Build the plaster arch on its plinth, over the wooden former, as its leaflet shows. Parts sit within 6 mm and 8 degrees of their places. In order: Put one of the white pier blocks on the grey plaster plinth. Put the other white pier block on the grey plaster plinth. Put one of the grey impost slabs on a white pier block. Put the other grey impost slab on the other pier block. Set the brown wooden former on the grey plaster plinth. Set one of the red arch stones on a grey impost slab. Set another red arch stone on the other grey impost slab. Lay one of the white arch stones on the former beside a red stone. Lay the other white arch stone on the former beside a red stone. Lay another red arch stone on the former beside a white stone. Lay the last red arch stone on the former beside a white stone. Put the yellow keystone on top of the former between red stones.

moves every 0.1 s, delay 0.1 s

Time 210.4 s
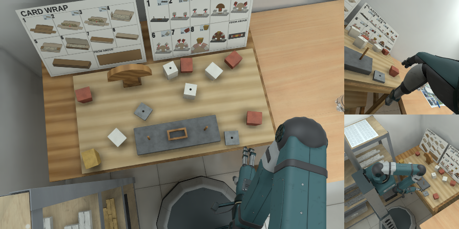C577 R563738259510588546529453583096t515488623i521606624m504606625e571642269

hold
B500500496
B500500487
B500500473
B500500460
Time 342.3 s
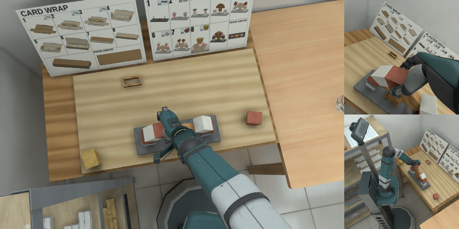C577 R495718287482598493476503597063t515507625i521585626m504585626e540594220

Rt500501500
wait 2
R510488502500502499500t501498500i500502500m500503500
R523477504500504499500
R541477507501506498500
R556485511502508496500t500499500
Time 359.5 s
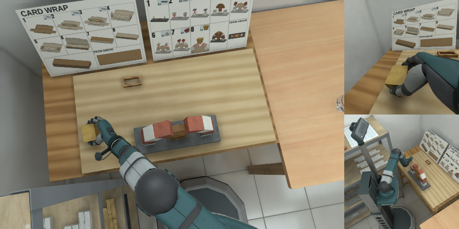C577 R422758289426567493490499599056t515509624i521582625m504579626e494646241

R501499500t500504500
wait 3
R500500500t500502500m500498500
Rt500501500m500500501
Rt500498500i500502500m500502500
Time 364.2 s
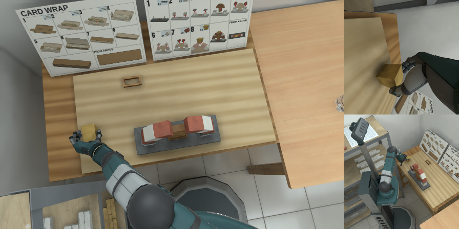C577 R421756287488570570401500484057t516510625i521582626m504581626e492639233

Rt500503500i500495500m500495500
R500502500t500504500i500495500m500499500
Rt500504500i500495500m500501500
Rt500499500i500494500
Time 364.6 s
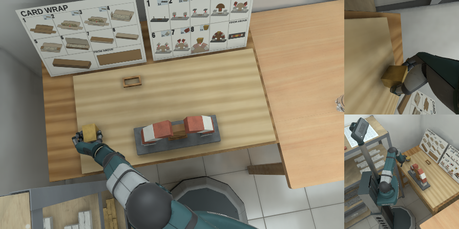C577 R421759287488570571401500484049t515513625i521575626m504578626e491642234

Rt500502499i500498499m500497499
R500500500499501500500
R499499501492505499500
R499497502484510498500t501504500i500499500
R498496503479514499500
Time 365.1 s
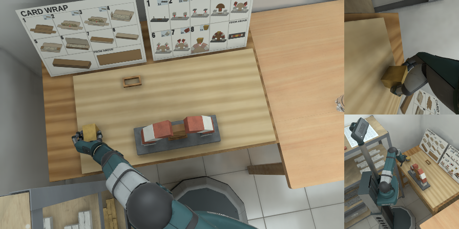C577 R421759287492576565401500488048t515512624i521575625m504576625e491641234

R498497503478517500500
R498497503478519501500
R499498503479521502500
R499498504481522504500
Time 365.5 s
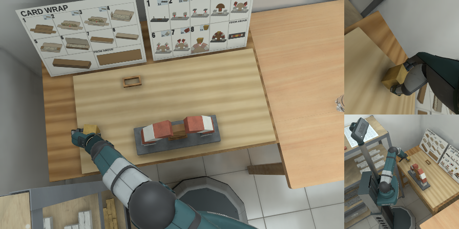C577 R421758287507594534402500519048t515513624i521575625m504576625e492640235

R500498504482523506500
R501499504483523507500
R501499503484523508500
R502499503486524509500
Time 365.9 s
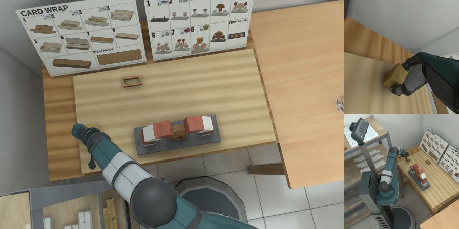C577 R421758288504600507414500551048t516513624i521575625m504576625e493641237

R502500503487524510500
R503500503487524511500t499503500
R503500502488523512500
R503500502491520512500
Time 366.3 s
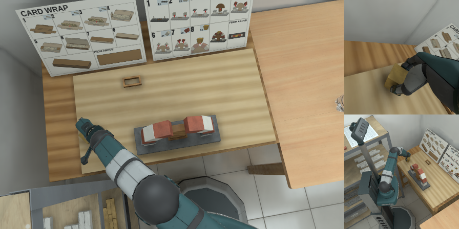C577 R421758288490599491433500575048t515513624i521575625m504576625e494641238

R503500501493516511500
R502500501496509506500
R501500501499503502500
hold
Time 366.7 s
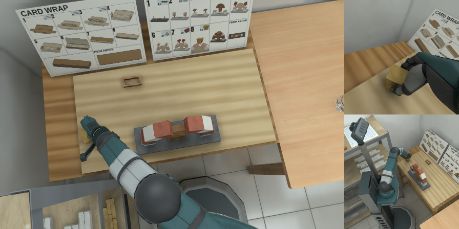C577 R421758289476596486449500586048t514513624i521575625m504576625e495640238

R500500500500500500500
Rt501505500i500497500m500498500
Rt501512499i500493499m500496500
Rt502519497i500489498m500493499
Rt502523496i500487497m500492498
R501497500t502523496i500486497m501491498
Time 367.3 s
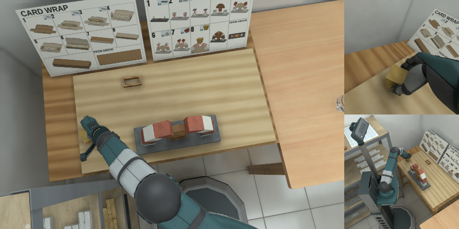C577 R421758289476596486449500586046t515514624i521574625m504575625e495640239

R505483499502500503500
R511467499506501507500
R524456498511502513500t502523496i499486497m500491498
R535453497514503517500
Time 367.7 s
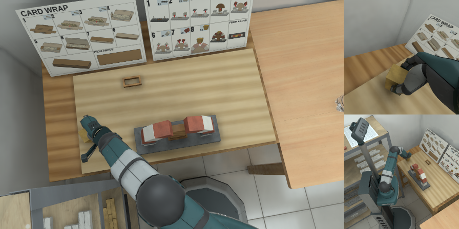C577 R424749289469595492450491586045t515514624i522573625m505575625e500630236

R542455497516504518500
R545459497517505518500
R547460497517505517500
R549460497516506515500
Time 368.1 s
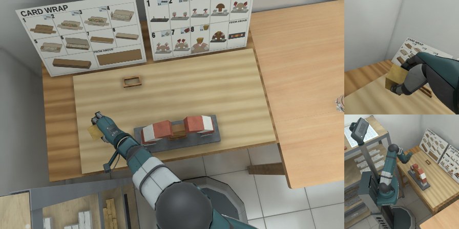C577 R439732289448584513460462584045t515514625i521573625m504575625e508620235

R551460498512507511500
R553460499507508506500
R553460500500508499500
R554461501494509494500
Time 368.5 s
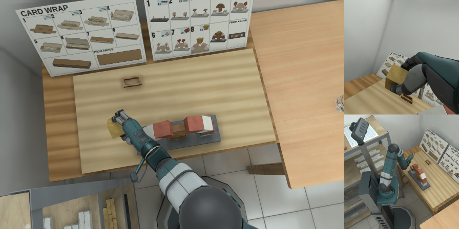C577 R460714288437571533476443578045t515514625i521573625m504574625e518610233

R555464502487510490500
R555468502483510487500
R555472503480511486500
R555478503478511486500
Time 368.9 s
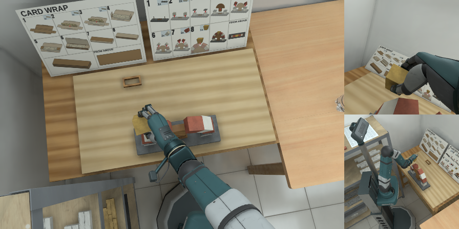C577 R486698289454585526482462591045t515514625i521573625m504574625e545590208

R551493504478511488500
R545509505480510489500
R529521505485506492500
R514524504490503495500
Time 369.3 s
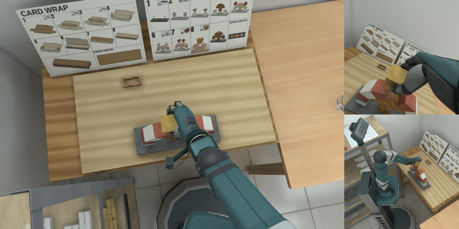C577 R505698289471596505492493599045t515514625i521573625m504574625e551588203

R506517502
hold
hold
hold
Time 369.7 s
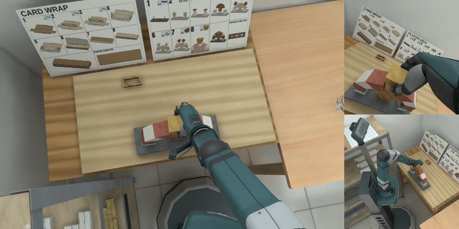C577 R507704289474596499494499600045t516514625i521573625m504574625e549589207

R500507501500498498500
R500515501500497497500
R500515501
R500511500500499499500
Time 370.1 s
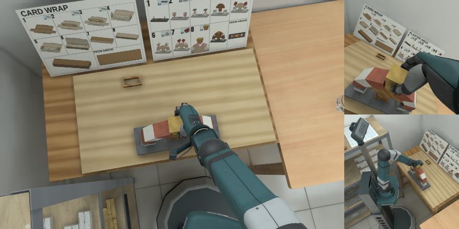C577 R507708289476597499491499600045t516514625i521573625m504574625e548590211

R500508499
R500506499
hold
hold
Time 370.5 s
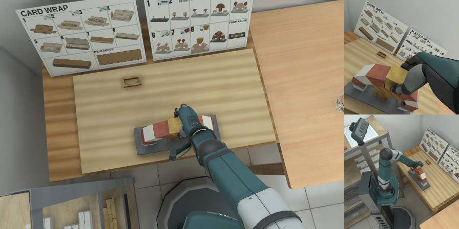C577 R507711289477597499490499600045t516514625i521573625m504574625e547591213

hold
R500500500t500512499i500493499m500495499
R500500500t500501500i500499500m500499500
Rt500498500i500502500m500502500
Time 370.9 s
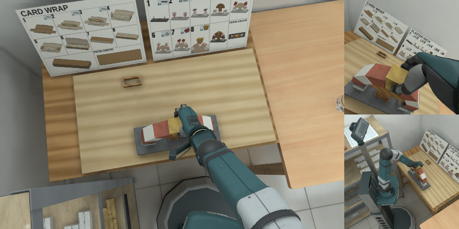C577 R507712289477597499490499600045t515514625i521573625m504575626e546591213

Rt500496500i500504500m500504500
Rt500492500i500512500m500512500
Ri500512500
Rt500497500i500508500m500507500
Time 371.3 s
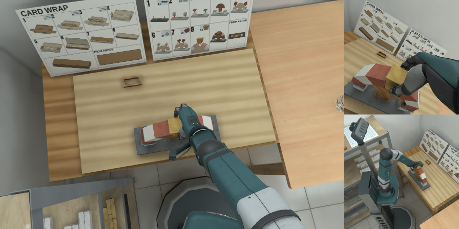C577 R507712289477597499490499600059t515508625i521581626m504582626e546591213

Rt500501500
hold
Rt500502500
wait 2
R502486498t500487500i500513500m500513500
R503472496t500480498i500517499m500520499
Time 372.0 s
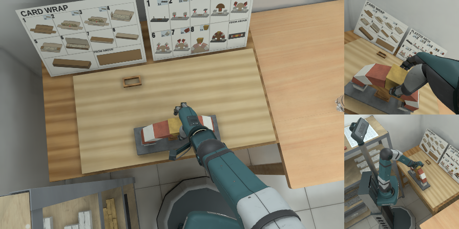C577 R507712289477597499490499600064t515507625i521586625m504586626e547591213

R506462489i500515499m500518499
R508460485i500508498
R507467486i500504499
R505479489t500499500
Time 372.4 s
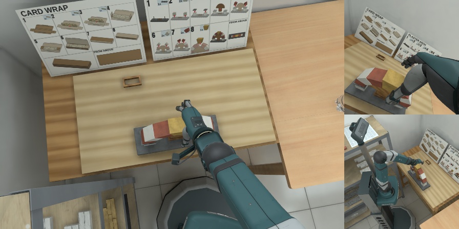C577 R510697286477597499490499600096t515489623i521603625m504606625e553588198

R502490494
hold
hold
hold
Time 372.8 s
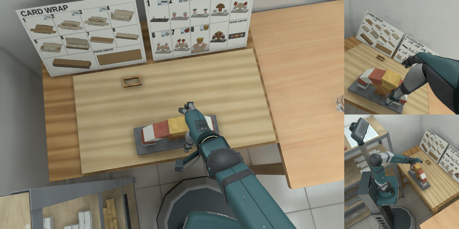C577 R511692282477597499490499600096t515487623i521606624m504606625e556587191

hold
hold
hold
hold
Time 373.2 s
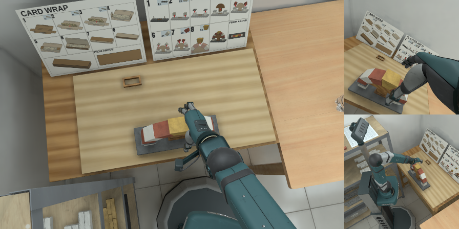C577 R511692282477597499490499600096t515488623i521606624m504606625e556587191

hold
hold
hold
hold
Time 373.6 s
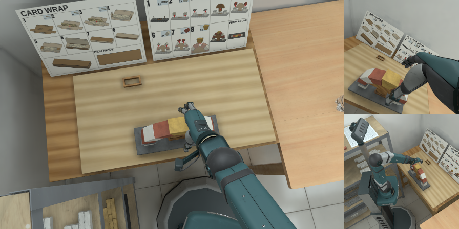C577 R511692283477597499490499600096t515488623i521606624m504606625e556587191

done
